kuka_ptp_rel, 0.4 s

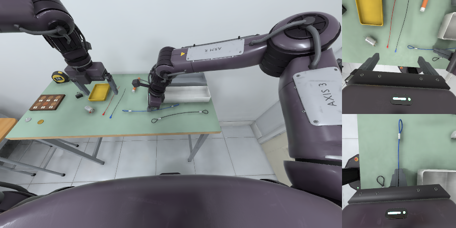R joints 108 10 -114 89 -46 22 81, 480 98 824, -3 37 -93, 100 10 0, 0. L joints -34 140 38 102 -71 36 139, 485 281 947, 0 0 -100, 0 -100 0, 110. Torso joints 592. Camera 127 -1 1291, 56 -2 -83, -3 -100 0

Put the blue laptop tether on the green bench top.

R: PTP_REL {A1 -0.69, A2 0.55, A3 -0.07, A4 1.24, A5 0.67, A6 -1.30, A7 0.32}
R: GRIP(15.5)
